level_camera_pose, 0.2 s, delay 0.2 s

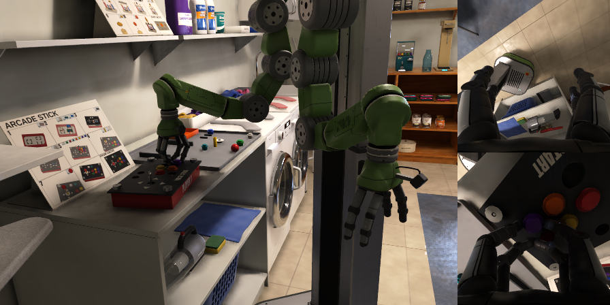R -213 407 1271, 0 100 0, -79 0 -62, 29, tips 18 -22 147, 18 23 147, -18 7 142, -18 -7 142. L 298 401 734, 0 100 0, -79 0 -62, 126, tips 18 74 147, 18 -74 147, -18 -74 147, -18 74 147. Base. Camera 477, -1 29 96, 100 5 0
R447602568500600500421500438029t500500500i500500500m500500500r500500500 L575600434500600500421500438126t500500500i500500500m500500500r500500500 B500500500

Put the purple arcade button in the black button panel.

R447602568500600500421500438030t500499500i500501500m500501500r500498500
